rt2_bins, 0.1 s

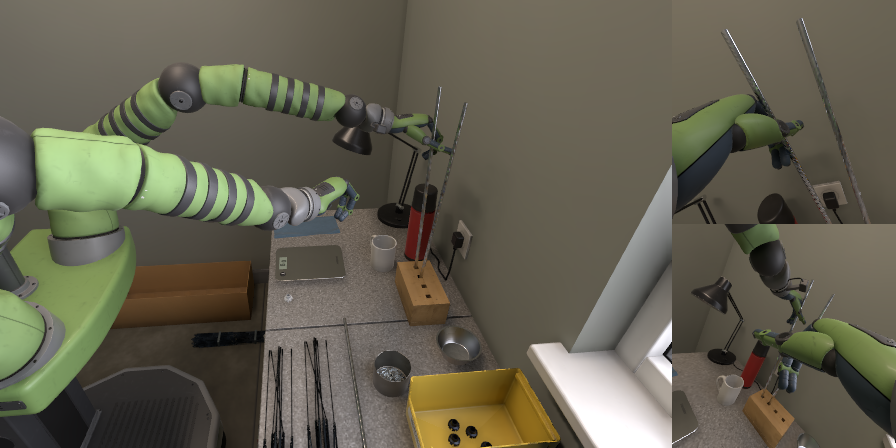R 725 17 347, 40 42 -81, 68 46 57, 0, tips 81 80 118, 17 27 119, 5 28 119. L 974 172 409, 58 -10 -81, -81 -18 -56, 0, tips 53 -76 132, 18 -26 119, 5 -28 119. Camera 624 -713 811, 9 83 -55, 99 -10 1

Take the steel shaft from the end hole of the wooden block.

0 128 128 128 128 128 128 255 128 128 128 128 128 128 128 128 128 126 128 140 129 128 128 255 128 127 128 128 127 129 128 128 128
